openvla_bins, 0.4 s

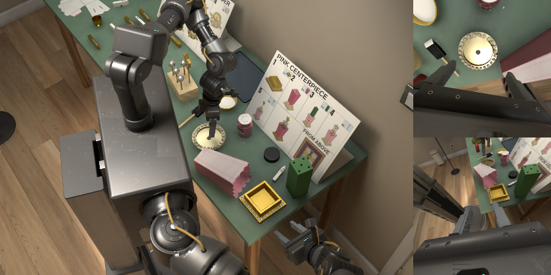R 228 266 1375, -40 -24 88, 85 -47 26, 45. L 12 -59 1787, -5 60 80, 11 80 -59, 110. Base. Camera 1565, -6 -57 -82

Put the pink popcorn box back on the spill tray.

128 128 128 128 128 128 104 142 187 82 132 198 198 254 128 128 128
